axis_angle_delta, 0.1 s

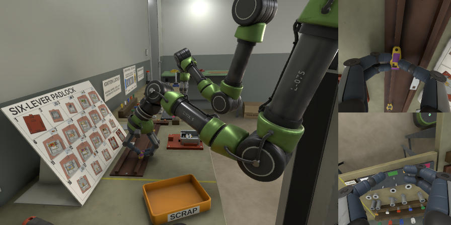R 331 -571 107, 0 0 -100, 17 98 0, 34, tips 0 -26 130, 12 25 131, -12 25 131. L 481 -27 14, 0 0 -100, 100 -1 0, 11, tips 0 15 129, 12 -13 130, -12 -13 130. Base. Camera 330 602 372, 8 -95 -30, -100 -8 -2

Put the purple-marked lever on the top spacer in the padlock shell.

right position: 0.0 0.0 0.0; gripper: 3.4; thumb: 0.0 0.0 0.1; index: 0.0 0.0 0.0; middle: 0.0 0.0 0.0
left position: 0.0 0.0 0.2; gripper: 0.0; thumb: 0.0 -0.3 -0.1; index: 0.0 0.3 0.0; middle: 0.0 0.3 0.0
base: 0.0 0.0 0.0
